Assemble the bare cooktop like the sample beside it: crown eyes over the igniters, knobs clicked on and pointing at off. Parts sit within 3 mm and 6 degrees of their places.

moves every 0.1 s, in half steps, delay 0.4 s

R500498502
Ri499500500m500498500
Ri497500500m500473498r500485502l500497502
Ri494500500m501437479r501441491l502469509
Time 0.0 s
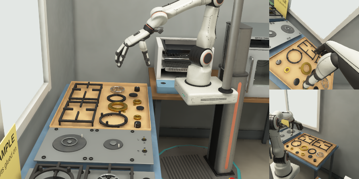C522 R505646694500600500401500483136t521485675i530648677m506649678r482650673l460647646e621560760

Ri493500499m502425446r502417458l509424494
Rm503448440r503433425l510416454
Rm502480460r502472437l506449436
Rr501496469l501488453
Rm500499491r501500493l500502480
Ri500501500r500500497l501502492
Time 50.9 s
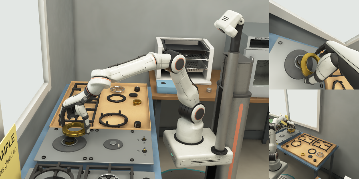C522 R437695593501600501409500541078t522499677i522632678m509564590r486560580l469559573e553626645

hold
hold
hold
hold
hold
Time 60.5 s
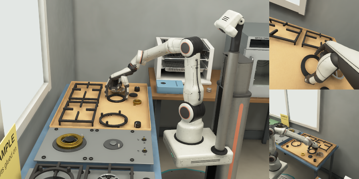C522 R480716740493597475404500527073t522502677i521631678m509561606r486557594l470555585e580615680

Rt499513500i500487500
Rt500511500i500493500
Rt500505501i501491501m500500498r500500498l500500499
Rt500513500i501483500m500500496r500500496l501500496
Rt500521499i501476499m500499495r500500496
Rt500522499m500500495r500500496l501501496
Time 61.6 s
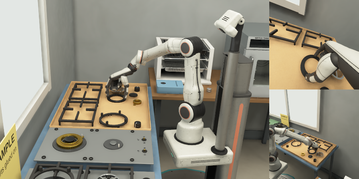C522 R480715741493597475404500527061t522509677i521622678m509561599r486557589l470556580e580615680

R502492498m500501496r500501497l500501497
R502470498
R497444492500498500500m500502498r499502498l500501498
R495424478
R487426453500496500500
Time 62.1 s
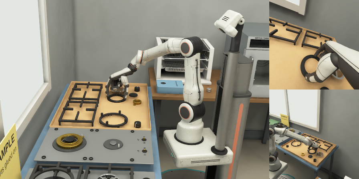C522 R480715740493597475404500527062t522509677i521622678m509561592r486558582l470558574e580615680

R477442423500490500500m500501499r500502499
R469462404500488500500
R469474396500488500500
R469482394498488500500
R469486396498488500500
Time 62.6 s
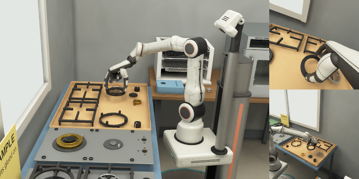C522 R478700733493597475403500525063t522508677i521622678m509564590r486560580l469559572e584615675

R469488392498488500500
R469490394498488502500
R469492394498488502500
R469494394498488502500
R467494394498488502500
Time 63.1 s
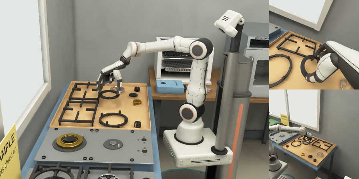C522 R469695705497597475401501513063t522508677i521622678m509564589r486561579l469559572e591615669

R467494394498488500500
R467494394496488500500
R469496394498488502500
R469496394498488502500
R469496394498488502500
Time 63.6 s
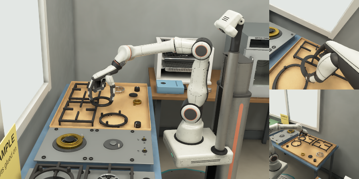C522 R460693675500597475400501502063t522508677i521622678m509564589r486561579l469559572e592615670

R467498396498490502500
R467498394496490502500
R467498394496488502500
R469498396498488502500
R469498396498488502500
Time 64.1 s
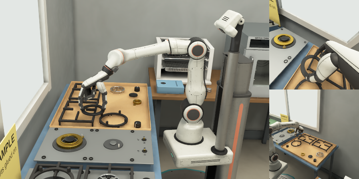C522 R452693646503597476400501490063t522508677i521622678m509564589r486561579l469559572e585614671

R467498396496488502500
R467498396496488502500
R467500394498488500500
R469500398498490500500
R470502406498490502500
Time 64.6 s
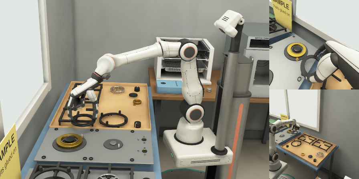C522 R443693617506597476402501479063t522508677i521622678m509564589r486561579l469559572e571616667

R477504425496492502500
R485508449496494502500
R490508473
R495502492
hold
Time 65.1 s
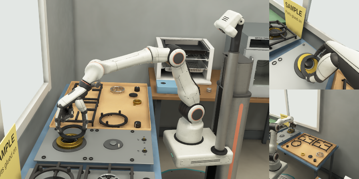C522 R434694589509597477405501469063t522509677i521622678m509564589r486561579l469559572e555622658

R500496504
hold
hold
hold
R500496506
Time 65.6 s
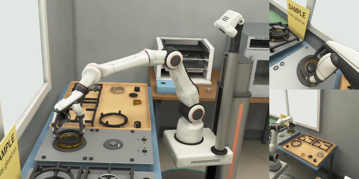C522 R432695583509597476406500467063t522508677i521621678m509564589r486561579l469559572e551624655

hold
hold
R502496504
hold
hold
R502500502
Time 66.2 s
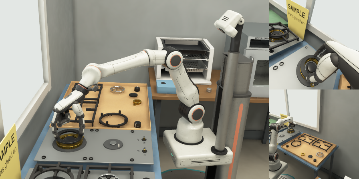C522 R432695584509597475406500467063t522508677i521622678m509564589r486561579l469559572e551624655

R502504502
R502506502
R502506502
R502506502
R502506502
R502506502
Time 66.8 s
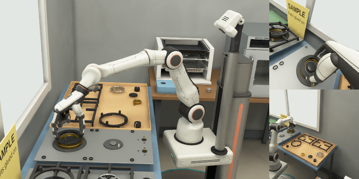C522 R432696584509597476406500467063t522508677i521622678m509564589r486561579l469559572e551624655

R502506502
hold
R500502504
hold
hold
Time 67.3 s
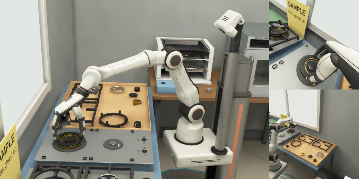C522 R433699584509597476406500467063t522508677i521621678m509564589r486561579l469559572e551624655

R502496502500500500500
hold
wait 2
R500498502
Rt500518500i501482500m500499502r500500501l500500502
Rt500505501i501496501m500499508r500496504l501498505
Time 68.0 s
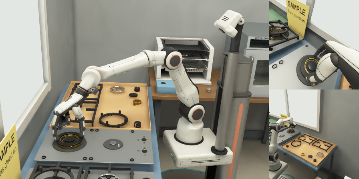C522 R432699584509597476406501467063t522508677i521621678m509564589r486561579l469559572e551624655

R502498502t499493500i500510500m500498514r500495509l501497509
Rt499490499i500513499m500500510r500498508l501498506
Rt499488499i500515499m500500508r500500505
Ri500506499r500500503l500500502
Rt500499500i500501500r500500503l500500502
Ri500498500r500500503l500500502
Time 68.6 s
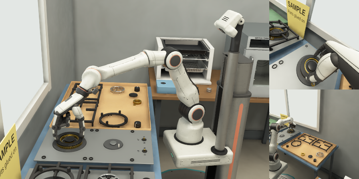C522 R432699584509597476406500467071t521503677i521630678m509562602r486557588l469556580e551624655

R502488502r500500503l501500502
R502474504500500502500
R511472517l501499502
R523482537
R534488560502498502500
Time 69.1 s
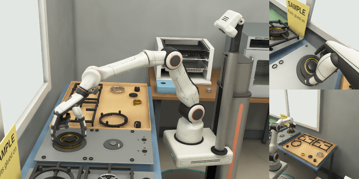C522 R432699584509597476406501467079t521498677i521634678m509562605r486557593l469556583e551624655

R545492579504498502500
R552492591506498500500
R552494593506498500500t500501500i500498500
R553496595506498500500t500507500i500493500
R555498597506498500500t500512500i500488500
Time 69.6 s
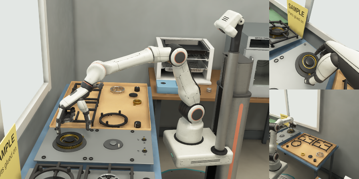C522 R438694594507597477406499466079t521498677i521634678m509562605r486557594l470555585e557621659

R555498595506496500500t500512500i500487500
R555498595506496500500t500511500i500487500
R555498595506498500500t500511500i500488500
R555500595508498499500t500510500i500495500
R555500597508498499500t500508500i500496500
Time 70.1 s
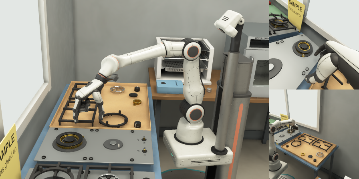C522 R452694619506598481406499465064t521507677i521624678m509562605r486557594l470555585e576615668

R555500597506498500500t500502500i500495500m500499499r500501499l500500499
R555500595506496500500t500498500i500499500m500499500r500501500l500501500
R555500595508496497500t500501500i500499500
R553502595508498497500t501511499i501491499m500500498r500500498l500500498
R553502595508498499500t500503500i500499500m499500500r500499500l500499500
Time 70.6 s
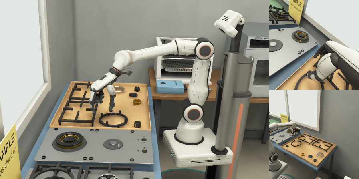C522 R467694645504599485407498464043t521522677i521610678m509562605r486557594l470555585e594615671

R553502597i500503500r500500501l500500501
R553502595506498498500
R553506597508496497500
R553506595508496499500
R555506597506498500500
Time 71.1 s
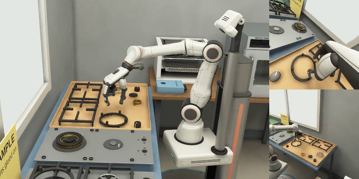C522 R482694671502599490408498462035t522527676i522605678m509561605r486557593l470555584e606616666

R555508597506498498500
R553512597508498497500
R553514595508498497500
R552520593506498498500
R550530593506498498500
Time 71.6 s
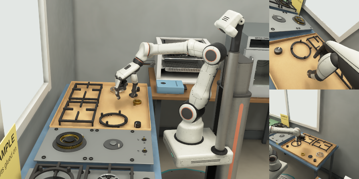C522 R497696697500600494408497460040t521524677i522609678m508561605r486557594l469556585e606617658

R541544577506498498500
R530558556
R518560533
R507550514
R500530504
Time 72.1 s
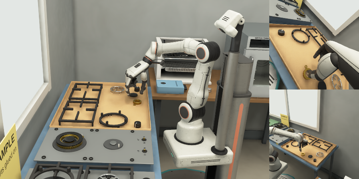C522 R511702722499600498409498458040t521524677i522609678m508561605r486557594l469556585e597616658

hold
hold
hold
hold
R500500498
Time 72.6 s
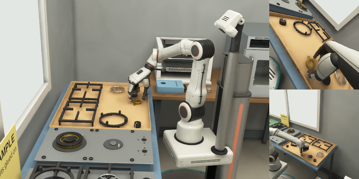C522 R514714728500600499409500458040t521524677i522609678m508561605r486557594l469556585e592615665

R500500496
hold
R500500498
hold
hold
R500508500
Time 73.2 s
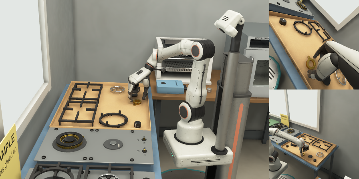C522 R514714728500600500409500458040t521524677i522609678m508561605r486557594l469556585e592615664

R500516500500502500500
R500518498
R500512498
hold
R500506500
Rt501506500i500496500
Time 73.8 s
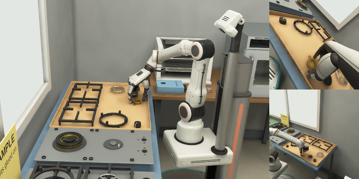C522 R514716728500600500409500459040t521524677i522609678m508561605r486557594l469556585e592615665

Rt500506500
hold
Rt500506500i500496500
Rt500506500i500496500
Rt500506500i500496500
Rt500507499i500496500
Ri500495500
Rt500506500
Rt500504500i500495500
Rt500504500i500495500
